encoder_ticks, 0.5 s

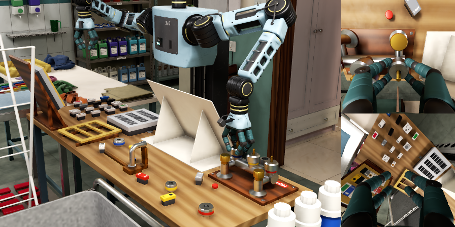R joints 142 100 -118 125 -82 114 74, 321 -400 355, 0 0 -100, -71 71 0, 27, tips 19 -22 131, 19 22 131, -19 22 131, -19 -22 131. L joints 60 135 -113 130 -103 43 -88, 112 491 102, 0 0 -100, 10 -99 0, 24, tips 19 20 129, 19 -20 130, -19 -19 130, -19 20 130. Torso joints 845. Base. Camera 1011 1592 684, -47 -83 -31, -87 50 -1
3667,3186,711,3475,1116,3350,2892,27,19,-22,131,19,22,131,-19,22,131,-19,-22,131,2731,3583,765,3523,880,2534,1042,24,19,20,129,19,-20,130,-19,-19,130,-19,20,130,845,0,0,2048

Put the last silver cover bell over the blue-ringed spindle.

3667,3185,711,3475,1116,3350,2892,27,19,-22,131,19,22,131,-19,22,131,-19,-22,131,2731,3582,764,3522,879,2533,1043,34,19,25,130,19,-24,130,-19,-24,130,-19,25,130,844,0,0,2048
